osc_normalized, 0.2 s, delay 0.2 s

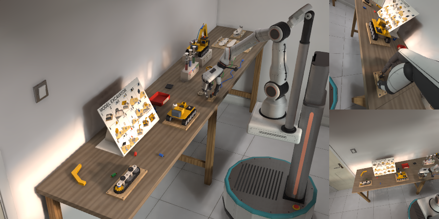R 476 -35 43, -1 -1 -100, 70 71 -1, 19, tips 21 38 176, 21 94 178, 9 62 105, -14 57 94, -30 55 85. Base. Camera -134 2365 1447, 31 -79 -53, -93 -37 0

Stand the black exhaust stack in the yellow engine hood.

[0.002, 0.002, 0.002, 0.000, 0.000, 0.000, 0.83, -0.003, 0.026, 0.000, 0.001, -0.025, 0.000, 0.000, 0.000, 0.000, 0.000, 0.000, 0.000, 0.000, 0.000, 0.000, 0.000, 0.000, 0.000]
